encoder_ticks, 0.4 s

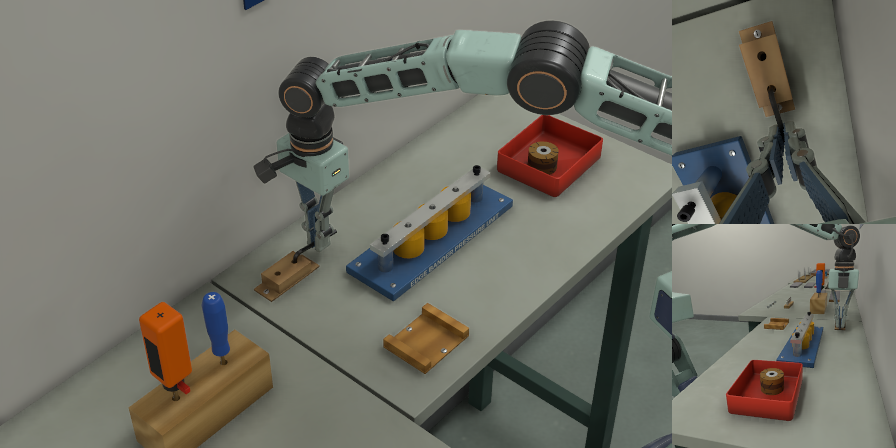R joints -48 65 -10 47 10 68 111, 516 472 40, 0 0 -100, 94 34 0, 4. Torso joints 384. Base. Camera -704 1002 1199, 69 -32 -65, -45 -89 -4
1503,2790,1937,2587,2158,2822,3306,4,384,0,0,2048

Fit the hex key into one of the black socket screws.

1479,2815,1914,2521,2132,2883,3338,0,384,0,0,2048
